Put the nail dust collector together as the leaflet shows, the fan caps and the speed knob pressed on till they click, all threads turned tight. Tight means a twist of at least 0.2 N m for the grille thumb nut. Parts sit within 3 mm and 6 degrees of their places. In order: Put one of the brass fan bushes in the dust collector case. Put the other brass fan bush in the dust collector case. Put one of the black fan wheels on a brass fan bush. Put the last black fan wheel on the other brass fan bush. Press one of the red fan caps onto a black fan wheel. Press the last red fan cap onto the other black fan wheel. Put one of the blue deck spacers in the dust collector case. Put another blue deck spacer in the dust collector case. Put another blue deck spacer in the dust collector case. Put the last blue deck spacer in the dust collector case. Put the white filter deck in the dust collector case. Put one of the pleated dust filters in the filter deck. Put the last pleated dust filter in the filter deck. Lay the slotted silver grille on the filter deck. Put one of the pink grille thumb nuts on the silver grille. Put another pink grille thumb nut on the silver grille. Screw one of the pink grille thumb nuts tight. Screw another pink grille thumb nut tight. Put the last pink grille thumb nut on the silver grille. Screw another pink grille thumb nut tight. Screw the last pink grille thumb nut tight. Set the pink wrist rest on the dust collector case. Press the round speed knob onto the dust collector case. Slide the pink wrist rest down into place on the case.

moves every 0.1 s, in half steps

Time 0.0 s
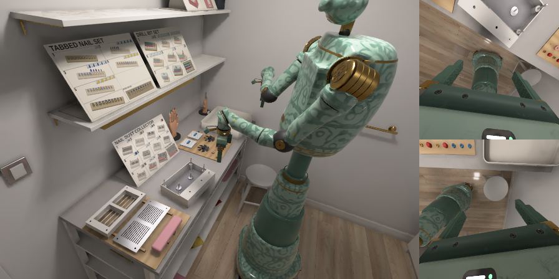C533 R601660624500600500516500599110e591615553 L524675483500600500515500599110e582619440

hold
L498496490
L495492476
R502498499 L490484452
L483478425
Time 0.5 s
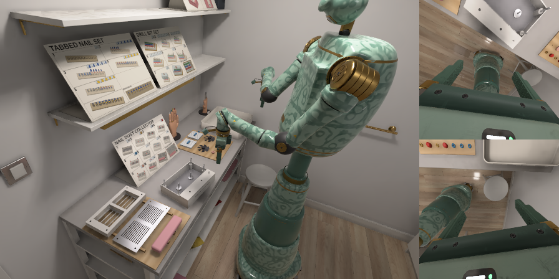C533 R601660624500600499516501599110e591615553 L522672476500600500515500599110e583620437

L477472406
L475470400
L475468400e495504455
R500500500 L475466400e490500454
L476460402
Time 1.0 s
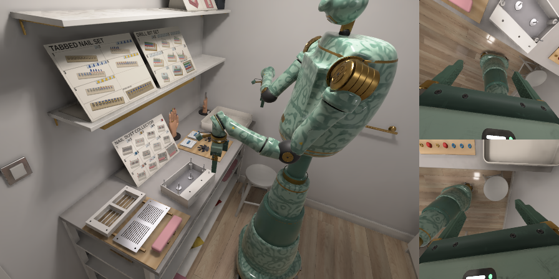C533 R601660624500600499516501599110e591615553 L517664453500600501516499599110e583622425

L476452404
L478438414
L480426424
L480428445e466484464
L488442466e456472397
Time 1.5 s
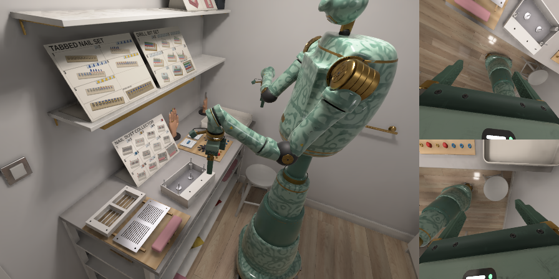C533 R601660624500600499516501599110e591615553 L511648432499600501516499599110e578620420

L496452474e460464385
L497454475e465456402
L494442481e457440403
L495418483502500499500e446410386
L496402480e442386388
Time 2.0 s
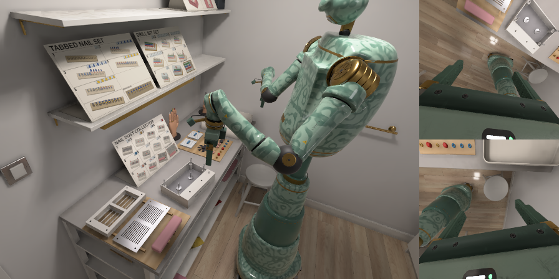C533 R601660624500600499516501599110e591615553 L509629425499600499516501599110e567605391

L496396478501500497500e448376407
L496392478e456374427
L496392478e467376440
L496394480e476382456
L496394480e484386465
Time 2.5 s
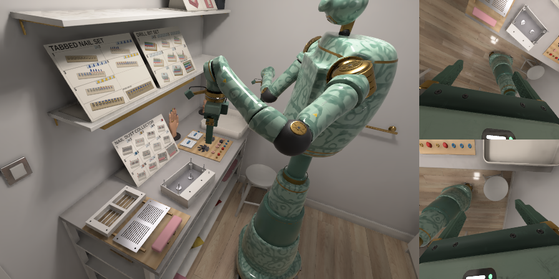C533 R601660624500600500516500599110e591615553 L508601420500600500516500599110e556573372

L497410482500500500500e492404475
L497436486e497434486
L499460492
hold
hold
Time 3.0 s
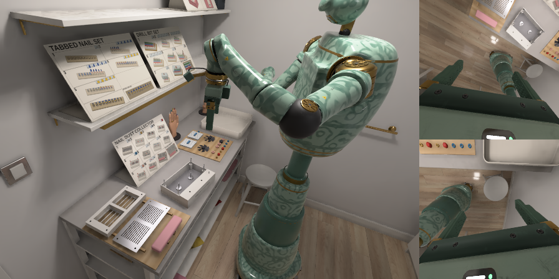C533 R601660623500600499516500599110e591615553 L508589417500600500516500599110e555558368

hold
hold
R501496504502498499500
R504492511504494494500
R511486522509488490500
R513480532512482487500
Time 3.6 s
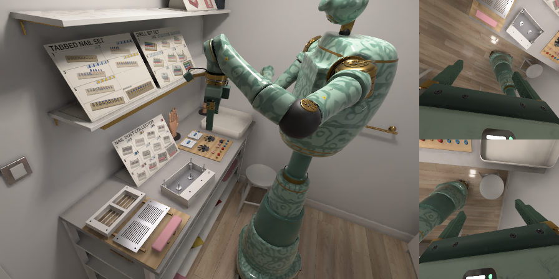C533 R603658627505600504509495599110e592615553 L508589417500600500516500599110e555558368

R514474540514476481500
R514464546518472475500
R515454554523466471500
R513444564525460466500
R508434568527458461500
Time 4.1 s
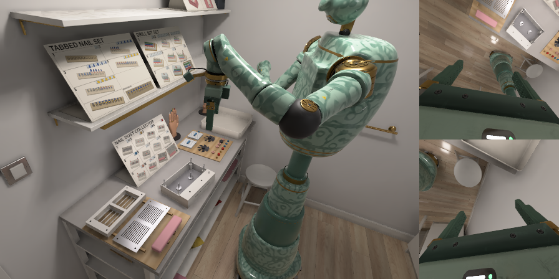C533 R606646641525593527476479595110e594616557 L508589417500600500516500599110e555558369

R500422571530454456500e525512514
R491406575534448450500e530512516
R476394574535444443500e528510517
R458382567537442438500e528508517
R436374556539440431500e533510517
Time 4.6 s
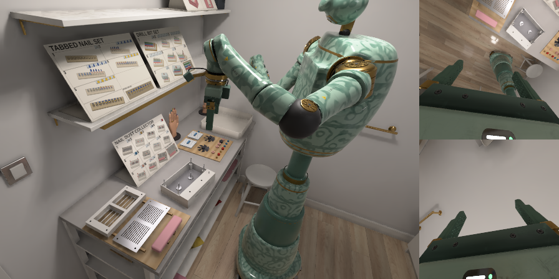C533 R599619660541559569423481561110e600618561 L508589417500600500516500599110e555558369

R414366543543438425500
R389368523546438421500
R364374499548436416500
R340386467552436410500
R319404430557434406500
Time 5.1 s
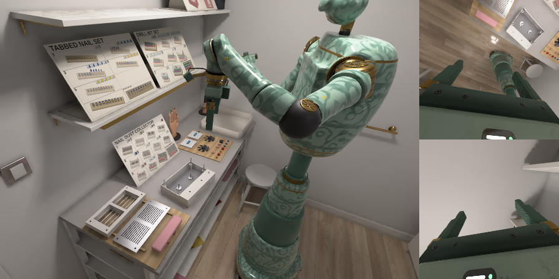C533 R564586659512497599408537512110e609620566 L508589417500600500516500599110e555558369

R307434390561434404500
R300468352567432404500
R296502319575428403500
R305526315578428409500
R333534347574432421500e509476555
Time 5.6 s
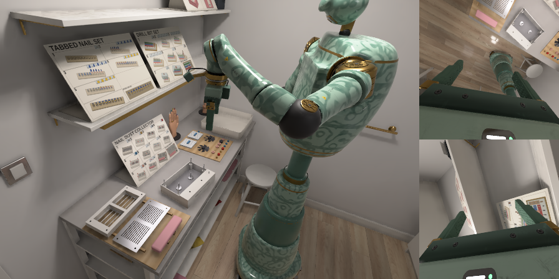C533 R513583618436462567461591515110e619620572 L508589417500600500516500599110e555558369

R361532390566440435500e491468558
R385534417563444442500e482462561
R409542435561446448500e480456562
R431552446559448448500e482452561
R451562459557450449500
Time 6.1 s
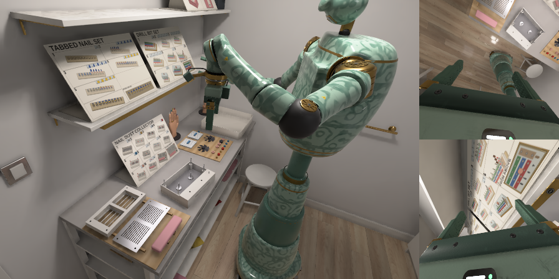C533 R487595598402483508490583556110e614610586 L508589417499600500516500599110e555558369

R474568472556450452500
R494572485554452452500
R509564490546452454500
R517548489534452456500
R522530480526454457500
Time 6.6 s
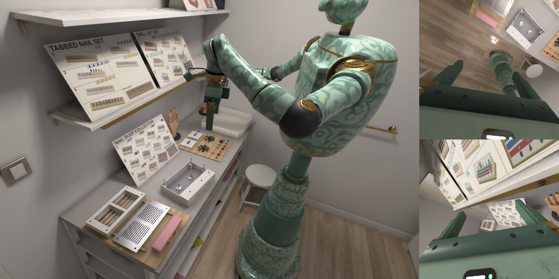C533 R487612593410527467488558581110e609597598 L508589417499600500516500599110e555558368

R524514475517460457500
R529506480514464454500
R535500490515470451500e464446517
R542496507517478452500e467450513
R548494522520484453500
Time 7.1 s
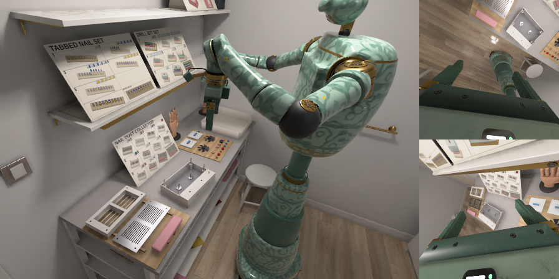C533 R496613591440565453488550586110e601584603 L508589417500600500516500599110e555558369

R550490534521490455500
R552484544523494456500
R552480555524498458500
R551476557524502462500
R551474562525504466500
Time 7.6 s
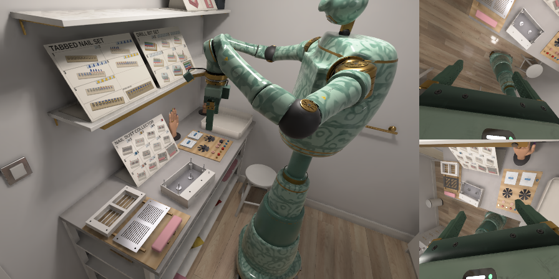C533 R509610602468589466499535594110e597571607 L508589417500600500516500599110e555558369

R549470562524506469500
R546468561524506473500
R544468556523506476500
R540468551522508478500
R533470545519508482500
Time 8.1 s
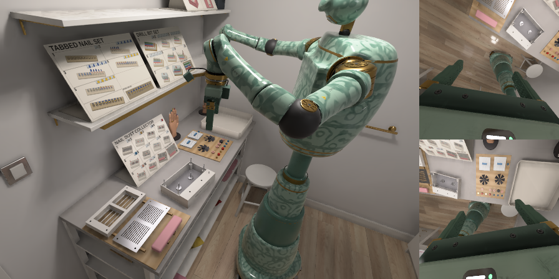C533 R522602619491599489512512599110e596562609 L508589417500600500516500599110e555558369

R529472540516506485500
R524476533513506488500
R521480526512504491500
R516486519509504494500
R509490512505502496500
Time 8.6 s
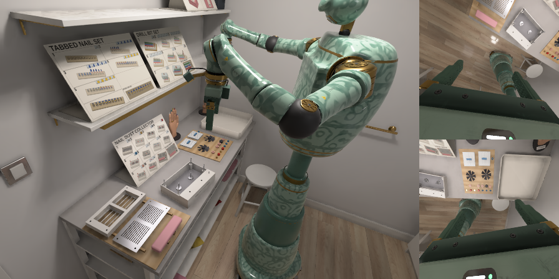C533 R527597626499600499516501599110e596558609 L508589417500600500516500599110e555558369

hold
R500498500
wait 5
R502498499
hold
hold
R502500499
